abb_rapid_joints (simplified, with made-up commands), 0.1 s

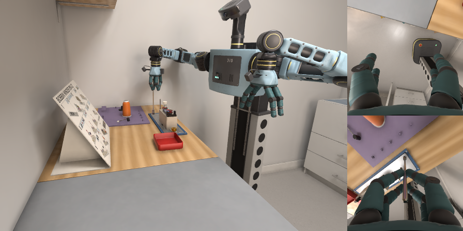R joints 61 98 -51 130 -81 95 -8, 333 -370 180, 0 -1 -100, -75 -66 1, 0, tips 18 -9 131, 19 8 131, -19 5 130, -19 -6 130. L joints 100 103 -78 138 -75 106 -54, 285 359 220, 0 0 -100, 0 -100 0, 112, tips 19 66 131, 19 -66 131, -19 -66 131, -19 66 131. Torso joints 679. Base. Camera 920 826 406, -49 -82 -29, -86 51 2
T_ROB_R: MoveAbsJ [60.6,98.2,-51.3,129.7,-81.1,95.1,-7.8], v10, fine, tool0;
T_ROB_R: g_MoveTo 0.3;
T_ROB_R: Set_thumb [18.4,-8.5,130.5];
T_ROB_R: Set_index [18.6,8.0,131.2];
T_ROB_R: Set_middle [-18.6,4.8,130.2];
T_ROB_R: Set_ring [-18.6,-6.2,130.1];
T_ROB_L: MoveAbsJ [100.4,103.1,-78.2,137.5,-75.0,106.5,-53.6], v10, fine, tool0;
T_ROB_L: g_MoveTo 111.7;
T_ROB_L: Set_thumb [18.6,66.1,131.0];
T_ROB_L: Set_index [18.6,-66.1,131.0];
T_ROB_L: Set_middle [-18.6,-66.1,131.0];
T_ROB_L: Set_ring [-18.6,66.1,131.0];
Set_torso [679.5];
Set_base [0.0,0.0,0.0];

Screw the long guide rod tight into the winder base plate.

T_ROB_R: MoveAbsJ [59.3,95.1,-49.4,127.9,-81.8,96.1,32.7], v150, fine, tool0;
T_ROB_R: Set_thumb [18.5,1.6,125.9];
T_ROB_R: Set_index [18.6,-9.6,122.5];
T_ROB_R: Set_middle [-18.6,-8.9,123.1];
T_ROB_R: Set_ring [-18.6,7.6,123.0];
T_ROB_L: MoveAbsJ [100.4,103.2,-78.2,137.5,-75.0,106.5,-53.7], v10, fine, tool0;
Set_base [-0.1,0.0,0.0];
